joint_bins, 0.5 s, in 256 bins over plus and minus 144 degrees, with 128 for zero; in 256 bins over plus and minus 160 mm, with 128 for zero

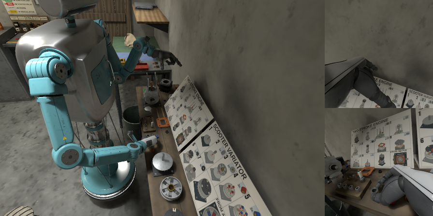R joints 13 35 -48 81 109 -26 -21, 366 -87 32, -22 77 -60, 96 27 -1, 8, tips 15 30 124, 15 62 125, 6 44 66. L joints 16 2 -8 140 12 -84 76, 468 114 404, 48 -78 -40, -84 -55 5, 72, tips 15 12 123, 16 -105 124, 6 -44 74. Torso joints 446. Base. Camera 445 -732 836, -1 75 -66, 100 6 6

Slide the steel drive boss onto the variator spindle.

126 133 129 136 127 134 134 0 128 127 128 128 129 128 128 129 127 128 128 128 128 128 128 128 191 128 128 128 128 128 128 128 128 128 128 128 128 128
